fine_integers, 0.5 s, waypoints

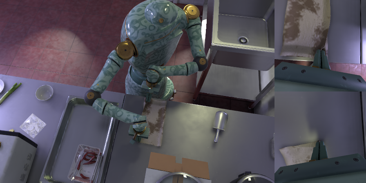R 505 -419 17, 11 -13 -99, -71 -70 2, 2. L 326 -222 18, 27 -35 -90, -79 -61 1, 2. Camera 859 -616 1409, -40 24 -89, 56 83 -3
50460,-41927,1726,28135,-11781,2317,191,32583,-22154,1775,25823,-12579,5966,191

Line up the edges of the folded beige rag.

51512,-40767,3204,28143,-11757,2345,353,33063,-21526,3157,25757,-12500,5888,194
